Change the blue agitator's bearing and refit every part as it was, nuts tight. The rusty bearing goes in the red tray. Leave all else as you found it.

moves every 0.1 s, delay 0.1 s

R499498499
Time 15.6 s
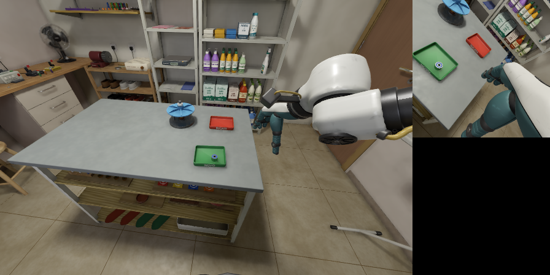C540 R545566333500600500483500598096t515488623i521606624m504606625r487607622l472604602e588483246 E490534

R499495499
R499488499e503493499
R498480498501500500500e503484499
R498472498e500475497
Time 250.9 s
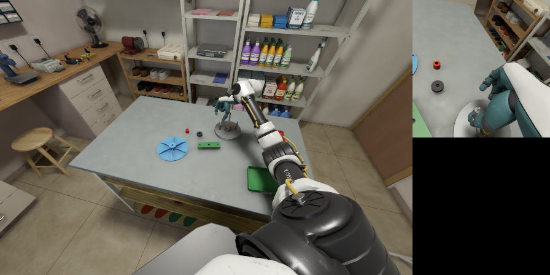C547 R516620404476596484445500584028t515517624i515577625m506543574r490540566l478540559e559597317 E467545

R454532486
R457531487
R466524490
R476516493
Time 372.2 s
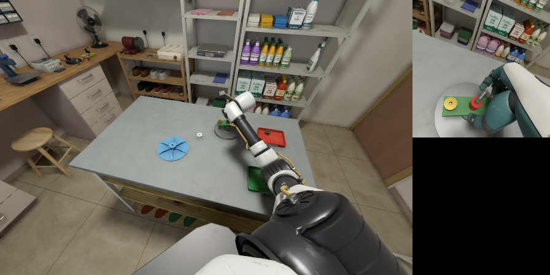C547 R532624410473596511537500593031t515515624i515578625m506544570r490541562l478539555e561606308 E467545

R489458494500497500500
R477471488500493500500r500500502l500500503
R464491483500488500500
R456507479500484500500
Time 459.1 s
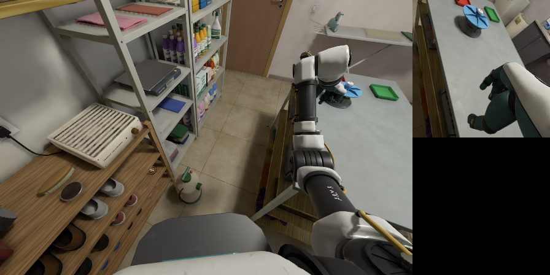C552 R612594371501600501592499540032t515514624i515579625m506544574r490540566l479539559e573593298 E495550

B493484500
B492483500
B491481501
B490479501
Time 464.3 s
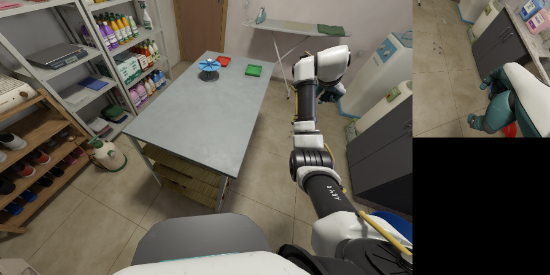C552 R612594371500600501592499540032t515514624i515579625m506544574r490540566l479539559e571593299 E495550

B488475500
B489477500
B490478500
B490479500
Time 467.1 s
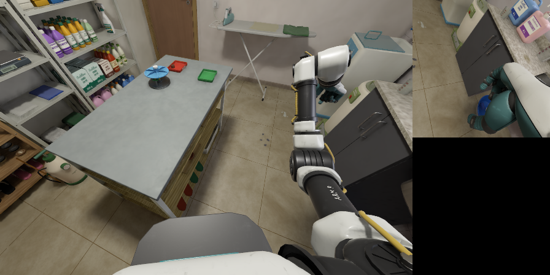C552 R612594371500600501592499540032t515514624i515579625m506544574r490540566l479539559e570593296 E495550

B527442493
B525447493
B523451494
B520457495
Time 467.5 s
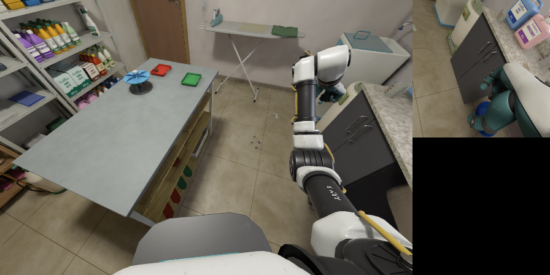C552 R612594371500600500592499540032t515514624i515579625m506544574r490540566l479539559e570593296 E495550

B516465496
B513473496
B509480497
B505489499
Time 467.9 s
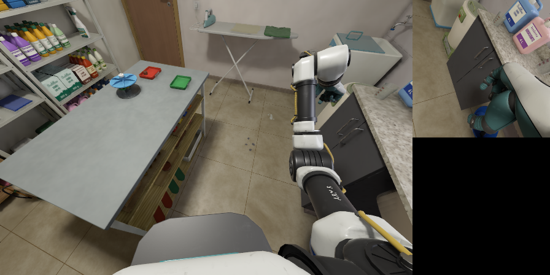C552 R611594371500600501592500540032t515514624i515579625m506544574r490540566l479539559e571593297 E495550

hold
B502499500
B504498500
B506497501
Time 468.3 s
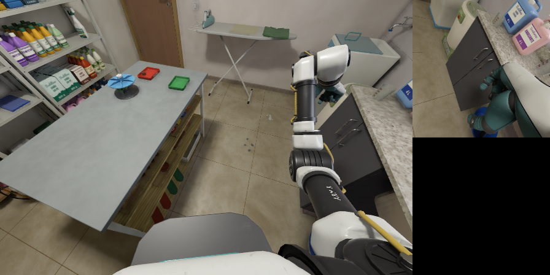C552 R612593371501600501592499540032t515514624i515579625m506544574r490540566l479539559e573593298 E495550

B508495502
B510493502
B512492503
B514491503
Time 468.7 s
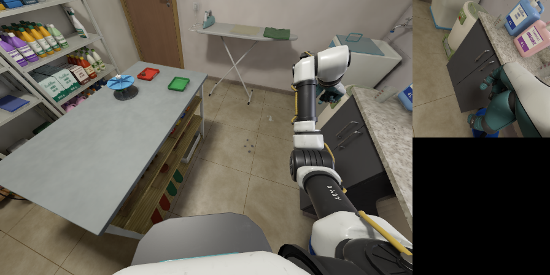C552 R612594372500600500592499540032t515514624i515579625m506544574r490540566l479539559e573593297 E495550

B516490503
B519488503
B520487504
B522486505
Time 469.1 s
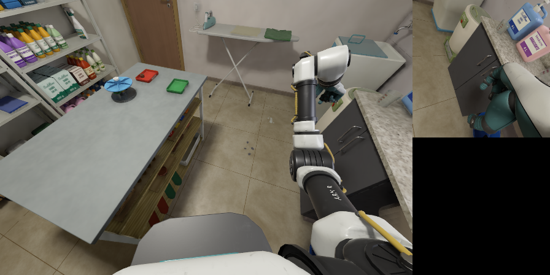C552 R612594372501600501592499540032t515514624i515579625m506544574r490540566l479539559e573593297 E495550

B524485505
B526484505
B528482506
B529481506
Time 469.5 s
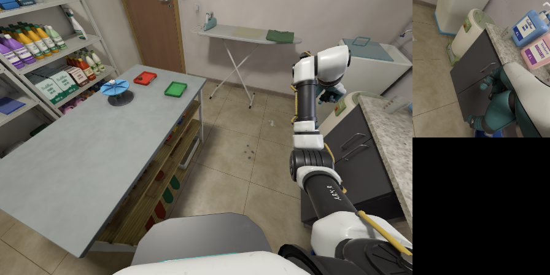C552 R612594372500600501592499540032t515514624i515579625m506544574r490540566l479539559e573593297 E495550

B531480506
B533480506
B535478507
B536477507
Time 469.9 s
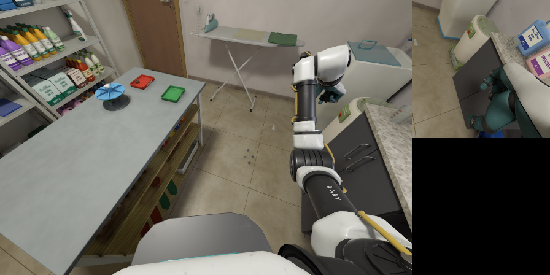C552 R612594372500600501592499540032t515514624i515579625m506544574r490540566l479539559e572593296 E495550

B538476508
B540476508
B540475508
B541474508
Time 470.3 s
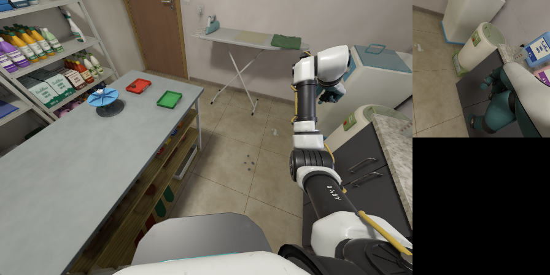C552 R612594371500600500592499540032t515514624i515579625m506544574r490540566l479539559e572593296 E495550

B543472509
B544472509
B546471509
B547471509
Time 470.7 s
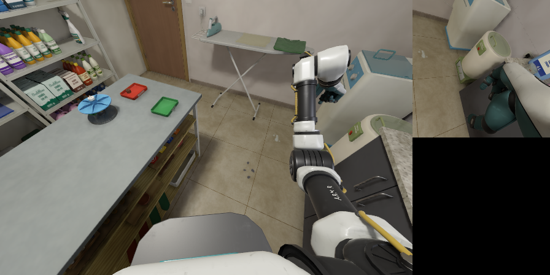C552 R612594372500600501592499540032t515514624i515579625m506544574r490540566l479539559e572593295 E495550

B548470510
B549470510
B549469510
B550469510
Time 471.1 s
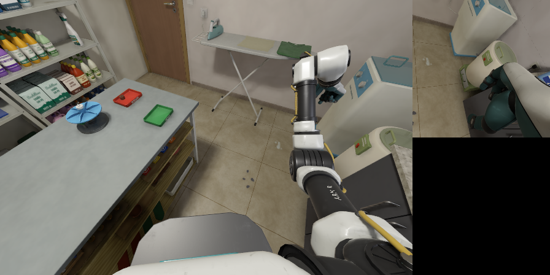C552 R612594371500600500592499540032t515514624i515579625m506544574r490540566l479539559e572593295 E495550

B551468511
B552467510
B552467510
B554467511
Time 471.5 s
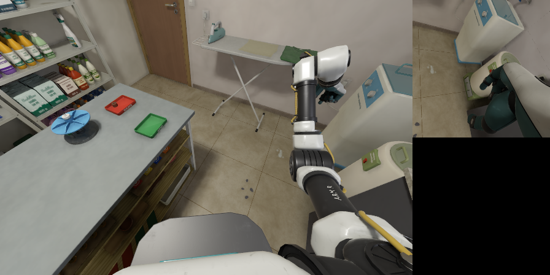C552 R612594371500600500592499540032t515514624i515579625m506544574r490540566l479539559e572593295 E495550

B554467511
B553467510
B552467510
B553467511
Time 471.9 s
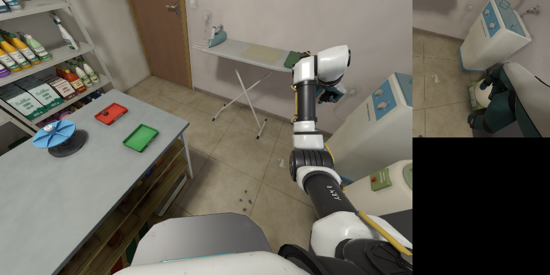C552 R612594371500600500592499540032t515514624i515579625m506544574r490540566l479539559e572593294 E495550

B554466511
B554466511
B553466511
B553467511
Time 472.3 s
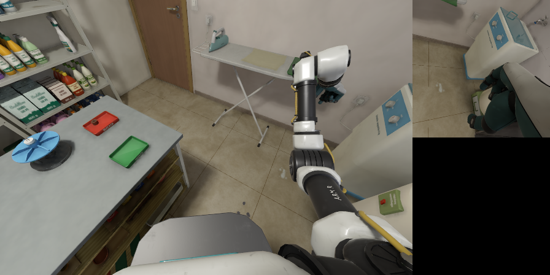C552 R612594371500600500592499540032t515514624i515579625m506544574r490540566l479539559e572593295 E495550

B553467511
B552467510
B552467510
B552468510
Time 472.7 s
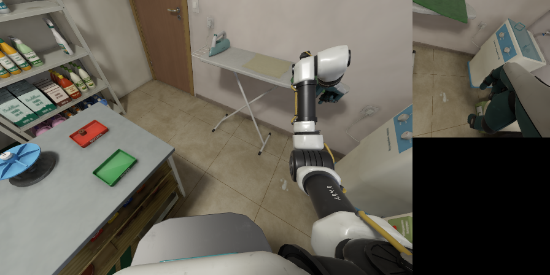C552 R612594371501600501592499540032t515514624i515579625m506544574r490540566l479539559e572593295 E495550

B551469510
B551468510
B549469510
B548470510
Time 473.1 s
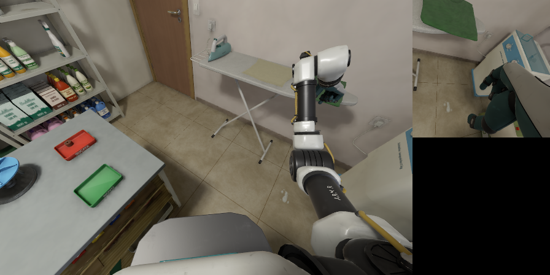C552 R612594371500600500592499540032t515514624i515579625m506544574r490540566l479539559e572593295 E495550

B549469511
B549467509
B546468508
B545469507
